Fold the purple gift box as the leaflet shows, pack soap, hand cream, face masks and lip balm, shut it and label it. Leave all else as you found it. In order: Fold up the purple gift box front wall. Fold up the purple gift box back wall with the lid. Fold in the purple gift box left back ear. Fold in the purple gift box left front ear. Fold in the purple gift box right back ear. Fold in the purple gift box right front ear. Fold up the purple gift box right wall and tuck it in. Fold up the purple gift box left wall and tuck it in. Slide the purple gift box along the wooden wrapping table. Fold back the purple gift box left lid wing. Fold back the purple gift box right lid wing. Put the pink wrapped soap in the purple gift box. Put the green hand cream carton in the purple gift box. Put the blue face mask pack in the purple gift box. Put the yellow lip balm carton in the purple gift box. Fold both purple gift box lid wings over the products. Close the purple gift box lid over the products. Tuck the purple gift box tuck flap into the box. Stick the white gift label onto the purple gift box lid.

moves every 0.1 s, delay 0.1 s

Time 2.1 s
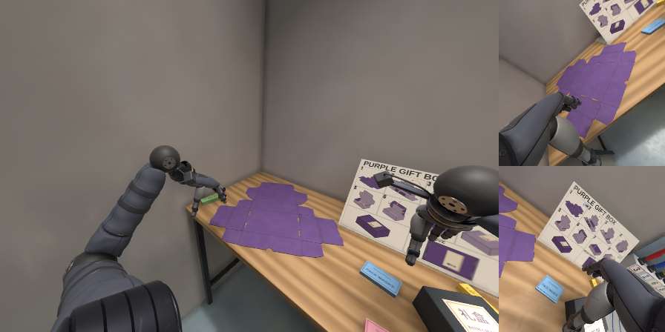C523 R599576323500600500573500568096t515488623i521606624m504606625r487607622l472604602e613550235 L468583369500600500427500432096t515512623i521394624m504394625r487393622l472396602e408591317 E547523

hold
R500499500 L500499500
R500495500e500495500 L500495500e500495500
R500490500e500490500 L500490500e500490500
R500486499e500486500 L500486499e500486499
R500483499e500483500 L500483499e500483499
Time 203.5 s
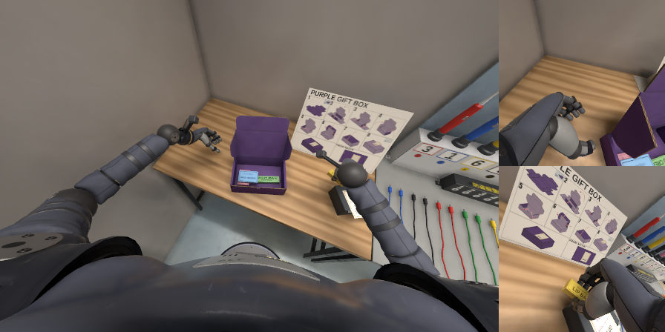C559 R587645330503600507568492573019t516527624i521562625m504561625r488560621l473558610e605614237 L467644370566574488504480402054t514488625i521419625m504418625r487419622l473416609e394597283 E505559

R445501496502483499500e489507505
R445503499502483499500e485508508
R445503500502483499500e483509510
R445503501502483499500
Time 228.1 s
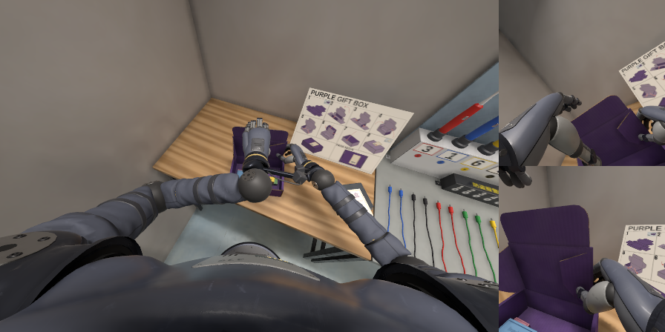C559 R533645356435568535512464592000t517548619i521563626m504561625r489559622l472559609e600616247 L512603339504581558495559419096t515512623i521394624m504394625r487393622l473398604e435611295 E505559

Ri500483494 Lt500502499i500497499m500499499
Ri501485495 Lt500509496i500489495m500493497r500496498l499496498
Lt500516491i500485491m500485491r500491495l499494496
Lt502520486i500482486m500484488r500481488l498486489
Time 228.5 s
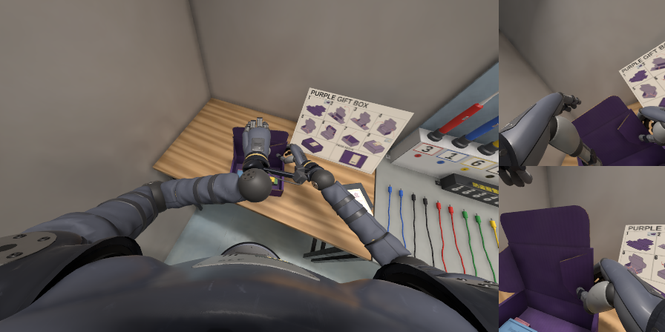C559 R533645356435568535512464592000t516547619i519563625m504561625r489559622l472559609e600616247 L512603339504581558495559419096t515516622i521390622m504391624r487393621l473397603e435611295 E505559

Lt501515487i500484487m500484487r500481486l498484487
Lt499508492i500489490m500489491l498483484
Lt497503497i500496495r500493494l498489489
Rt501521488i501484495 Lt499501499i500499498l499494493
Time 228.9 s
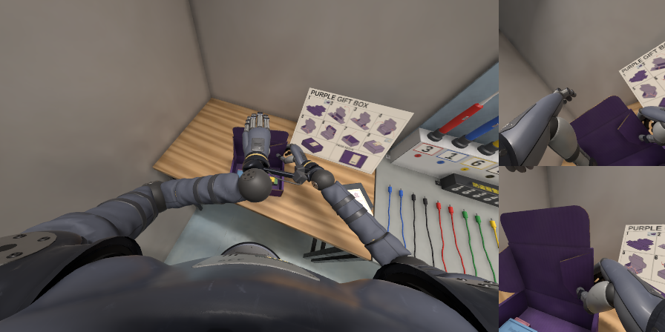C559 R533645356435568535512464592000t516547619i518563625m504561625r489559622l472559609e600616247 L512603339504581558495559419096t516535607i521371609m504372610r487372607l471381590e435611295 E505559

Rt501523486i501483494m501491496 Ll499497496
R500500500t502526484i501480493m501490496 L498503509499501501500
R500502500t501522487i501483494m501491496 L496507521498502501500
R500503500t501521488 L495509527497502500500
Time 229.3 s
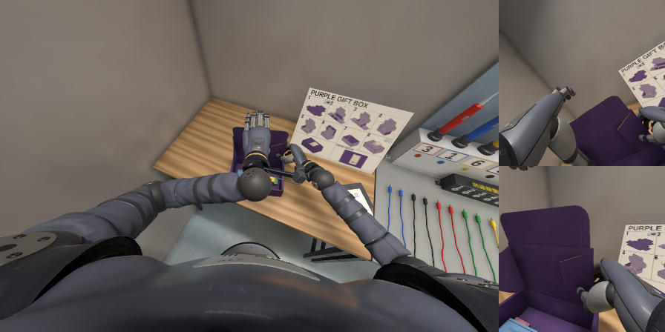C559 R533645356435568535512464592000t516547619i519563626m504561625r489559622l472559609e600616247 L512603341504581558494558419096t515536606i521370607m504369608r487369605l470376585e434610295 E505559

R499503500t500521488m500491496 L494509528497502500500
R499503500 L494509528497502500500
Rt501524485i500481493m500490496 L495509527497502500500e489491507
Rt502527482i500478491m500489495 L496510525498502500500
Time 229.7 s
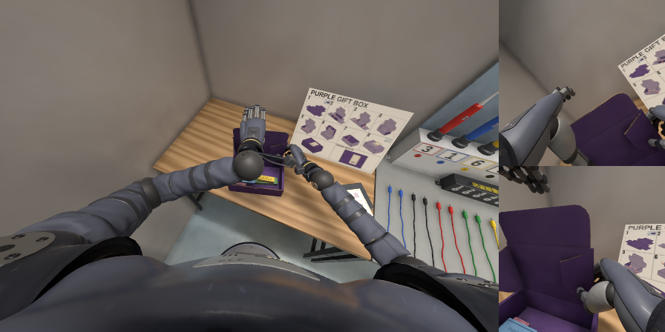C559 R533645356435568535512463592000t516547619i519563626m504561625r489559622l472559609e600617247 L510608353505584554492554416096t515536606i521370607m504369608r487369605l470376585e429608297 E505559

Rt503530479i500476490m501488494r500496499 L497512524498502500500
Ri501477490 L499514519498501500500
Ri503479492m501487494 L501515515
Rt503529480r500495498 L502515514499500500500
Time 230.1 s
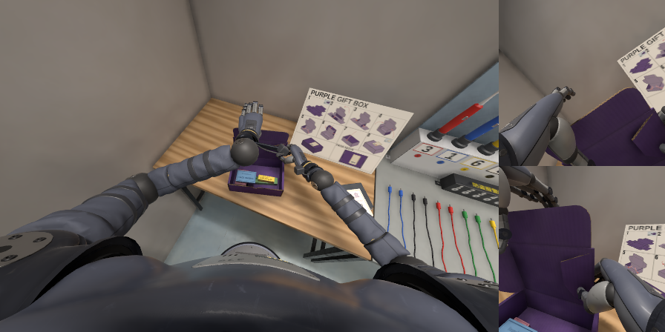C559 R533645356435567535512463592000t515548619i515562625m504561625r489559622l472559609e600617247 L509613363506586551489551415096t515536606i521370607m504369608r487369605l470376585e427605299 E505559

L502516513
Ri503478491 L501514506501500500500
L499513496502500500500
R500502500 L498514490506500499500
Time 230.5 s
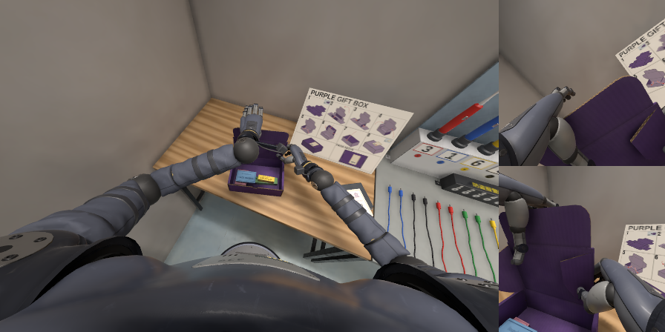C559 R533645356435568535512463592000t515548619i518563625m505561625r488559622l472559609e600617247 L509620368506586550489551414096t515536606i521370607m504369608r487369605l470376585e428606298 E505559

R500502501i500476490m500488494 L498516488511500498500e491509485
R500501503 L498520491514500498500
L498529496515500498500
R500500505 L499537503516500497500
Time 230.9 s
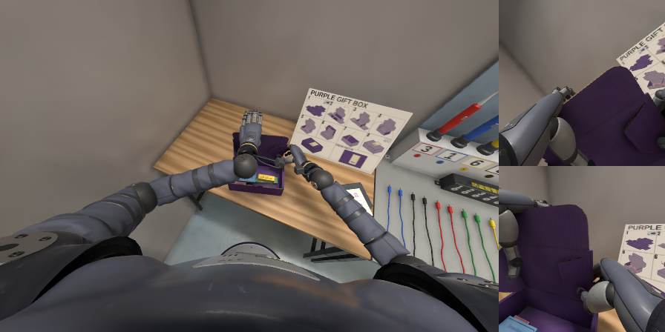C559 R534646357436568535512463592000t516547619i521562626m505562625r488561622l472559609e600617249 L509623364507577563490564423096t515536606i521370607m504369608r487369605l470377585e425610294 E505559

R499496505 L501538508519500497500
Rt507528483m500489495r500494498 L502531512524500497500e512509493
L503519514528500496500e520505502
R498498498500499500500t504526484i499474489 L502509510521500498500
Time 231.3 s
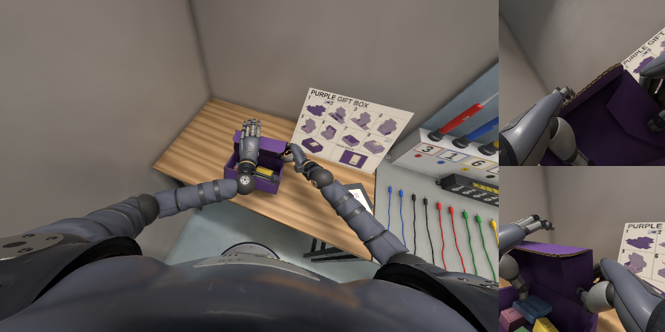C559 R534646357436568535512464593000t516547620i521563626m505559624r489556621l472559609e600616248 L509634366510557582493582444096t515536606i521370607m504369608r487369605l470377585e426614286 E505559

hold
hold
Rt498527483m500493497 L500500502
hold
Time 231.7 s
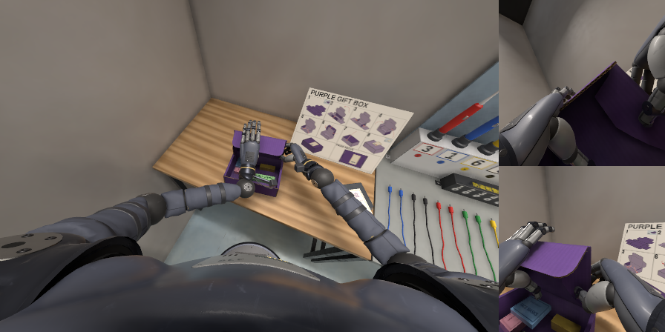C559 R534646358436568535512464593000t522546620i528563626m505557623r488554620l472559609e600616248 L509636369512541590494591459096t515536606i521370607m504369608r487369605l470376585e430615287 E505559

hold
R498499499t496528483i491474488
hold
L499496496489499501500
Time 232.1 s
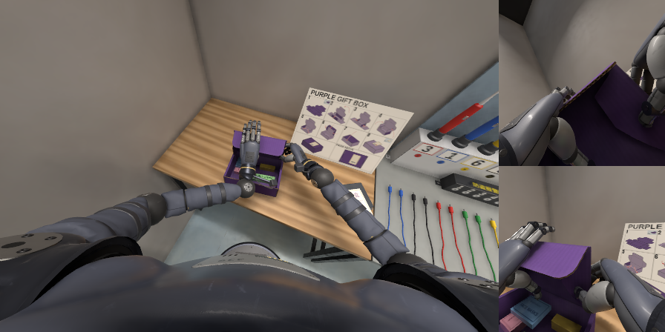C559 R534646358436568535512464593000t521546620i527563626m505557624r488554620l472559609e600616248 L510636369511541591494591460096t515536606i521370607m504369608r487369605l470376585e430615287 E505559

Rt496527483 L498490489477499503500
L498482489473499503500e486495500
L499476493475500503500e493492510
L500472496479500503500e498490514
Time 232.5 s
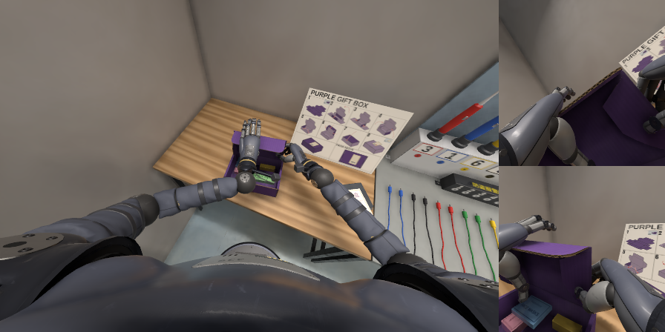C559 R534646357436568535512464593000t520546620i526563626m504558624r488554620l472559609e600616249 L509631364509568573492573433096t515536606i521370607m504369608r487369605l470376585e426614286 E505559

Rt495526484 L500470495483500503500e501490515
Rt493519489i494478490m500494497r500499500 L499466487490500502500e501492512
Rt492516491i494479491m500495498 L498464478496500500500e500496506
Rt493520489i496478491m501494498r500498500 L496463474499500500500e500498503
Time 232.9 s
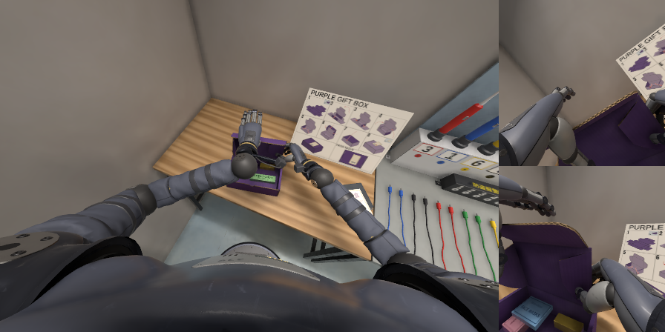C559 R533645357435568535512464592000t517546620i521562626m504559624r488556621l472559609e600616248 L508617359507582557490558419096t515536606i521370607m504369608r487369605l470376585e425610292 E505559

Rt497524486i500478490m501491496r501496499 L497464475e503498504
Rt499527484i501476490r501495498 L499477485
L500492495
Ri499476489
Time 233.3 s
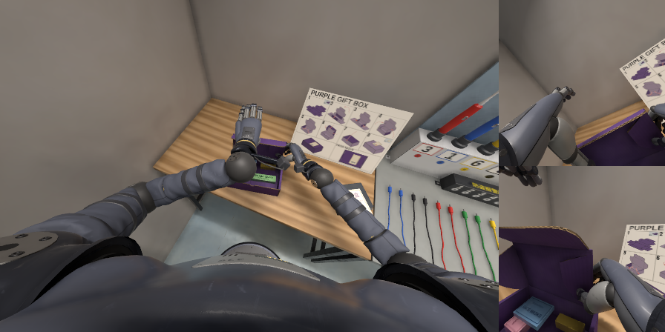C559 R533645357435568535512464592000t515546620i523562625m505559624r488556622l472559609e600616249 L507605350507582557490557419096t515536606i521370607m504369608r487369605l470376585e426609294 E505559

Rt498528483i496476489
hold
hold
Ri504481492
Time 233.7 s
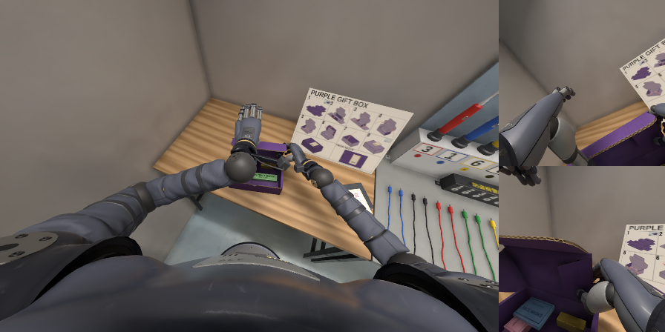C559 R533645357435568535512464592000t513545620i516560625m504559625r488558622l472559609e601616249 L507605350507582557490557419096t515536606i521370607m504369608r487369605l470376585e426609294 E505559

hold
L502500501
Ri500479491 L502500501
L501500501
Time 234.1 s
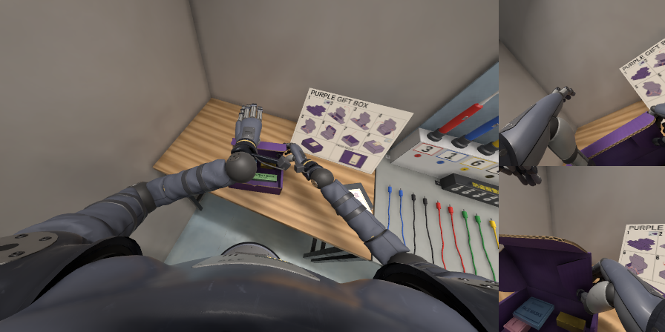C559 R533645357435568535512464592000t514545620i521560625m505559625r488558622l472559609e600616249 L508605350507582557490557419096t515536606i521370607m504369608r487369605l470376585e426609294 E505559

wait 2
Li500501501
Lt500497503i500505505m500503502r500501500
Lt501490509i500509509m500509508r500506505l500501501
Lt501483513i500522515m500517513r500510509l501507507
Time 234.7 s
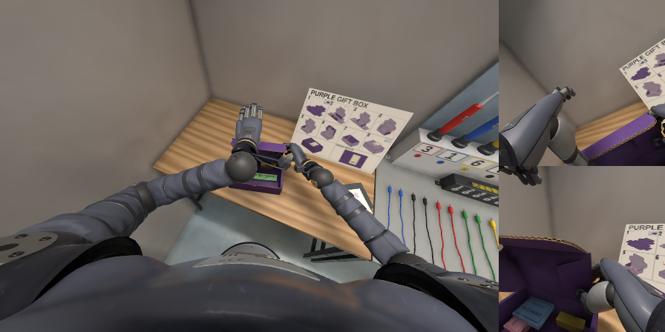C559 R533645357435568535512464592000t515545620i522560625m505559625r488558622l472559609e600616248 L508605351507582557490557419096t515536607i521372608m504370609r487369605l470376585e427609294 E505559

Lt500481512i500519512m500519513r500518514l501510511
Lt502486508m500514509r500514510l500512510
Lt502492504i500505503m500509505r500510506
Lt501497502r500507503l500504503
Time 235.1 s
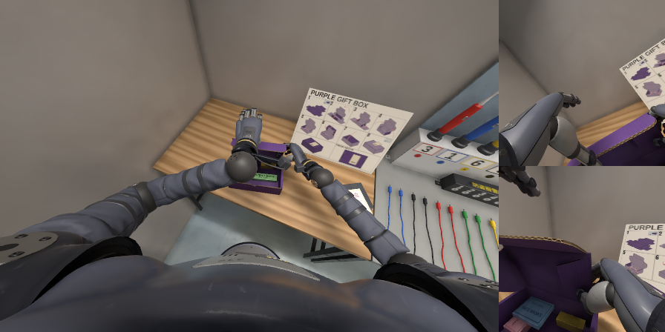C559 R533645357435568535512464592000t515545620i522560625m505559625r488558622l472559609e600616248 L508605351507582557490557419096t516516621i521392623m504390623r487386618l471388597e427609294 E505559

Lt498499501r500505502
L500501494499500500500t498495502i500502501r500508501l501507505
L500501478498501500500t498490503i500502501m500502500
Rt499529482 L501501465496502501500t499499500r500502500l501503502
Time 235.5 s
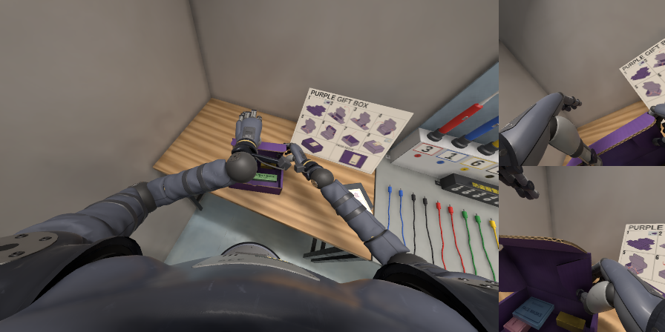C559 R533645357435568535512464592000t515545620i522560625m505559625r488558622l472559609e600616248 L508605349507582556490557418096t516512623i521396625m504394626r487394621l471393601e427610293 E505559

L501502461495502501500t500496500i500504501m500504500r500505500l501503502e505508492
L502504463496501501500t500497500i500509500m500510500r500506500l501508504e507508492
L503509470496500502500t500495500i500508499m500511500r500506500e508508490
L504516478495499503500t500490500i500507499m500511500r500506500l500509504e508508490
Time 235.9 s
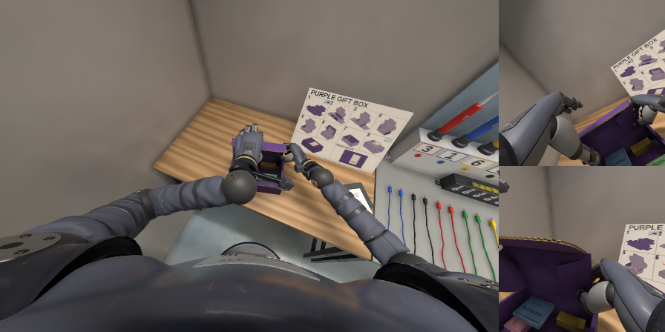C559 R533645357435568535512464592000t514545620i522560625m505559625r488558622l472559609e600616249 L508606333507585552487552416089t515505624i521403627m504399626r487401621l472400605e429613289 E505559

L505522487495498503500t500498500i500496499m500500499r500506500l500503501e507507491
L506527493495497504500t500494500i500500501m500501499r500507500l500504501
L506529496495497504500t500496500i500505500m500505500r500505500l500504501
L506530497495497504500t500489500i500511500m500512501r500511500l500504500
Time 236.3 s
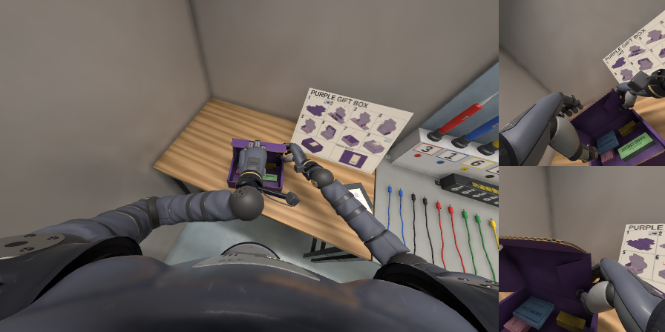C559 R533645357435568535512464592000t515545620i522560625m505559625r488558622l472559609e600616249 L510615326502589545487545412078t515499625i521406626m504406625r487409621l473410609e432617285 E505559

L506529499496497504500t500490499m500512500r500506500l499501499
Rr501492497 L508530503496498503500t500490500i500510500m500506500r500505500l499504499e507503496
L512534511495499502500t500497500i500504500m500505500r500505500e508501500
L515537519495499502500t500497500i500504500e511501502
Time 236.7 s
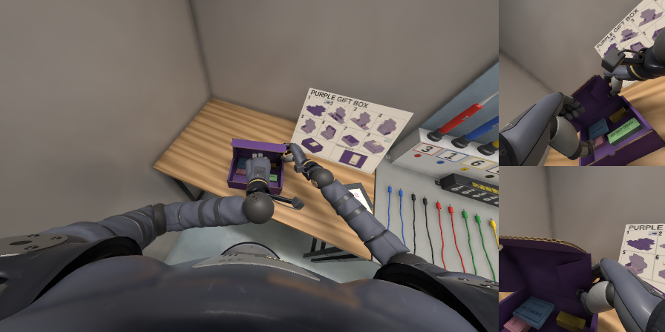C559 R533645357435568535512464592000t515545620i522560625m505559625r488558622l472559609e600616249 L513629325495592539489539408053t515487624i521418626m504419625r488417621l473418611e435619281 E505559

L518538526495499501500m500501500l500500499e514500504
L518538529494500500500t500499500i500502500m500501500l500499499e516498506
L515536525492500501500t500498500i500502500m500502500l500500499e515498507
L511534521490500501500t500499500m500501500
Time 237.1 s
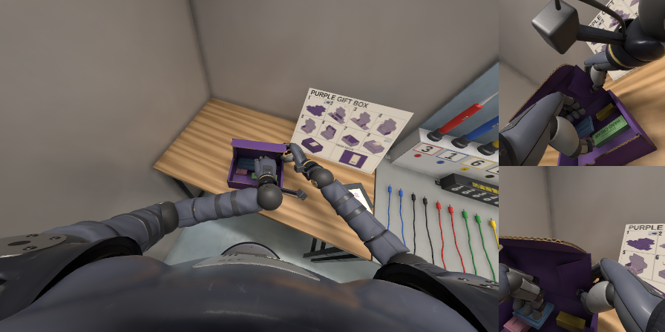C559 R533645357435568535512464592000t515545620i522560625m505559625r489558622l472559609e600616248 L520646335492595531489530405048t515484624i521422626m504421625r488422621l473420609e441619283 E505559

L509532518489500501500
L507529514490500500500l500500501
L504526507493500500500t500501500
L501522502497500500500
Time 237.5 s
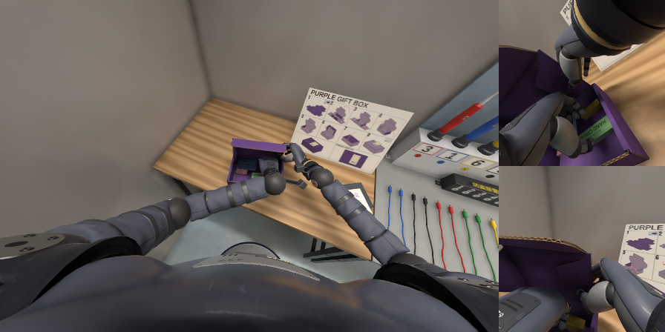C559 R533645357435568535512464592000t515545620i522560625m505559625r489558622l472559609e600616248 L524660342490598516489515402045t515483624i521423626m504423625r488422621l472420609e448618285 E505559

L500521500498500500500
L500518500
Rt499530481m500491496 L500510500499500500500
hold
